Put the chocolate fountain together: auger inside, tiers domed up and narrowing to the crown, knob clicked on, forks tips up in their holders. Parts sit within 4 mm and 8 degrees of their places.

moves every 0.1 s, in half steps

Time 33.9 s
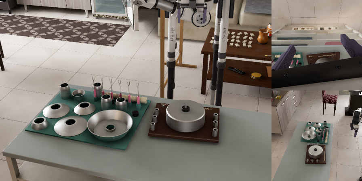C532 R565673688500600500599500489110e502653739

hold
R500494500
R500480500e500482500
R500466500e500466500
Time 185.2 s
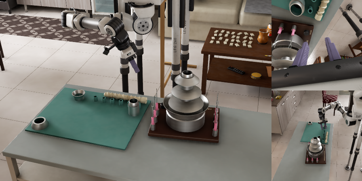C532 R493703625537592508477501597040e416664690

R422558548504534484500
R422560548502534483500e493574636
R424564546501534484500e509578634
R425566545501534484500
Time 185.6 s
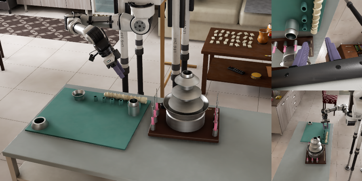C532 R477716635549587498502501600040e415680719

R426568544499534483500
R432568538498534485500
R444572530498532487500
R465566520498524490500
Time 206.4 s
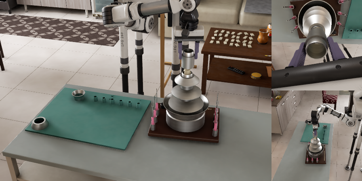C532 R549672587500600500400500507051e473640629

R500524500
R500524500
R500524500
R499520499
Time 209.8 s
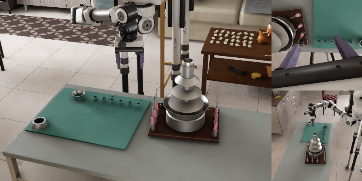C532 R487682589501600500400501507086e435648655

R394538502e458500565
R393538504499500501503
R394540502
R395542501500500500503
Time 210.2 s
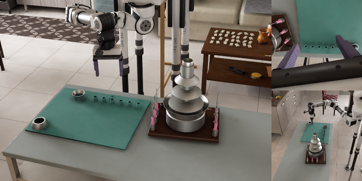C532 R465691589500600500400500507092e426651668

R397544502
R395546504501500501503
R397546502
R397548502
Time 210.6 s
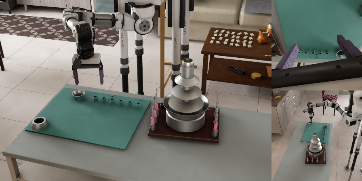C532 R443700590500600501400500506095e421657675

R398550501
R400552502
R400552502
R401554503
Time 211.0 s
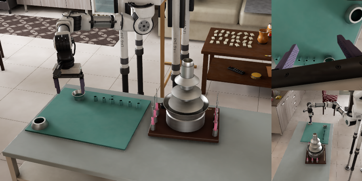C532 R422711591501600501400500506095e418664680

R402556502497500500500
R402556502
R401556501
R402558502
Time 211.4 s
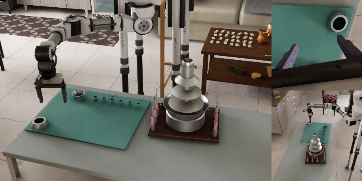C532 R404721592501600500400501506095e417670681

R402558502
R414562502
R432566499
R458562499
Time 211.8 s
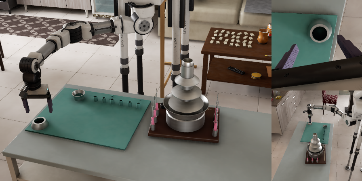C532 R386735593501600500400501506095e418677677

R480546498
R494528497
R499512499
hold
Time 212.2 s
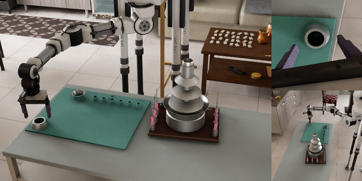C532 R383742592500600500400500506095e419680675

hold
hold
R501512499
R504526498
R504540498
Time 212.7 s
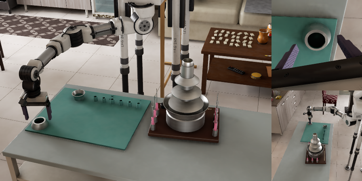C532 R384745592500600500400500506095e419681675

R501544499
R500538500
R500528500
R500514500
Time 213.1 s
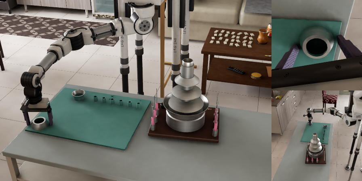C532 R384752592500600500400500506095e419685675

hold
hold
R500502500500502500460
R500502500500502500460
R500502500500500500460
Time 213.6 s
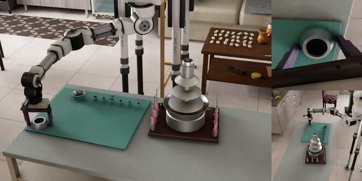C532 R383752592499600500400499507087e419685675

R501502501500500497460
R500502500500500497490
R500502500500500500490
R500502500500500500490
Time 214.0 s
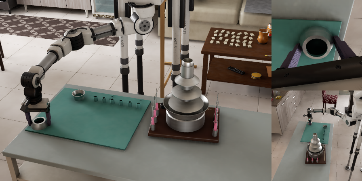C532 R383752592500600500400500507078e419685675

hold
R500502500
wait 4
R500484500
R503462500
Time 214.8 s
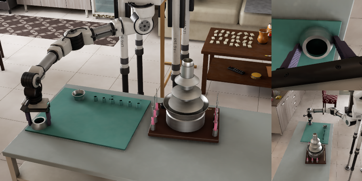C532 R384752592500600500400500507078e419685675

R511432500
R525414499
R547408500
R569414499
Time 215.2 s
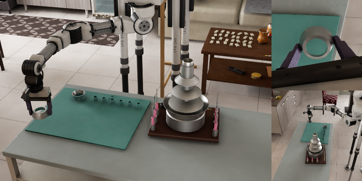C532 R387738592500600500400500507078e418676678

R585426500e495468517
R595434498e498472511
R598440498e499476507
R600440498
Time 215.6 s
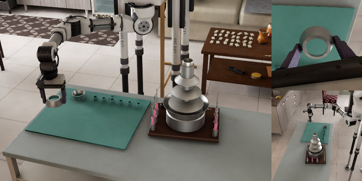C532 R408721592500600500400500507078e417670681

R600442498
R600444498
R602446497
R603446498
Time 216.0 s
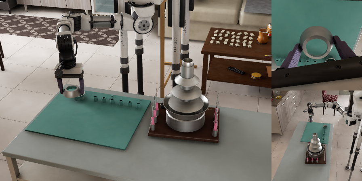C532 R428709591500600499400500507078e418664680

R603448498
R603448498
R603450498
R603452498
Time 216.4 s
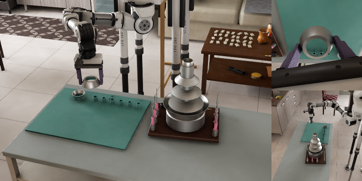C532 R447699590500600499400500507078e422657675

R605454496
R606454498
R606456498
R606458498503498500500
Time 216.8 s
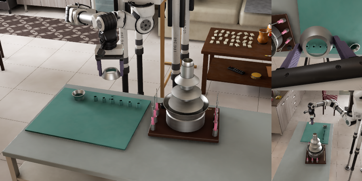C532 R472688589500600499400500507078e428649666

R606458498
R606460498500500500500
R609462498e551472452
R609464498e556476449
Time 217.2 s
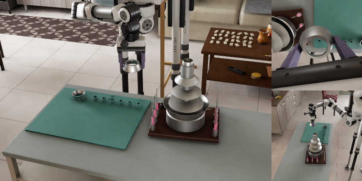C532 R495680589500600500400500507078e437642655

R609466498
R609466498
R610468499
R612470498
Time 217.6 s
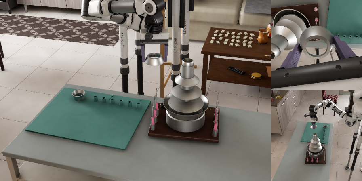C532 R518673588500600500400500507078e451636645

R610472496
R607474496
R598480498
R583490499e564508461
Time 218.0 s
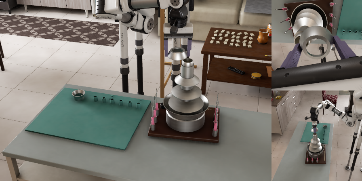C532 R540667587500600500400500507078e468632636

R557518498e537536461
R532544497
R511550500
R504538501
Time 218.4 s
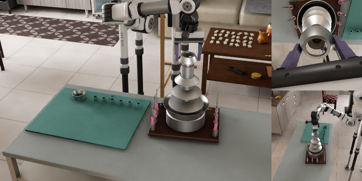C532 R549674587500600500400500507078e473638631

R501520501
hold
R499500499
hold
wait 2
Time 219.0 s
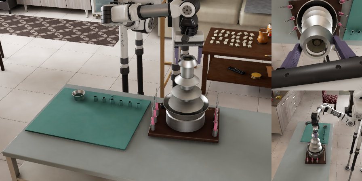C532 R549676587500600500400500507078e472639630

R500504500
R500506500
R499510501
R499514501
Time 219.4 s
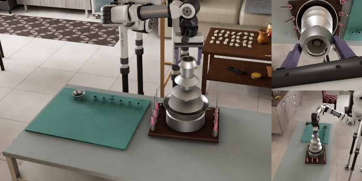C532 R549678587500600500400500507078e472639630

R500518500
R500522500
R500522500
R500518500
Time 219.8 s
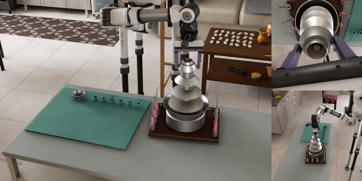C532 R549682587500600500400500507078e471641630

R500510500
hold
hold
R500506500501500499516
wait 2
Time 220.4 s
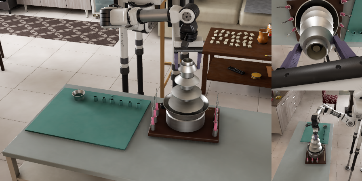C532 R549683587500600500400500507078e471642630

hold
hold
hold
R501490501
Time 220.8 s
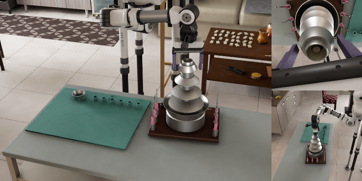C532 R549683587500600500400500507094e470642630

R500472500
R499448501
R497428503
R486430506
